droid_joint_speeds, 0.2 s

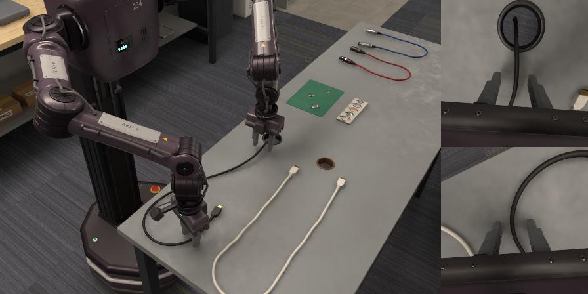R joints 87 36 -110 72 -69 4 54, 559 -249 14, 0 0 -100, -96 29 0, 39. L joints 101 27 -128 89 -57 10 70, 514 162 28, 0 0 -100, 99 14 0, 42. Torso joints 782. Base. Camera 1049 -759 956, -46 59 -66, 79 61 0

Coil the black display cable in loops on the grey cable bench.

[0.00, -0.01, 0.00, -0.01, 0.00, 0.00, 0.00, 0.97, 0.00, 0.01, 0.00, 0.01, 0.01, -0.01, 0.00, 0.98, 0.000, 0.000, 0.000, 0.00]
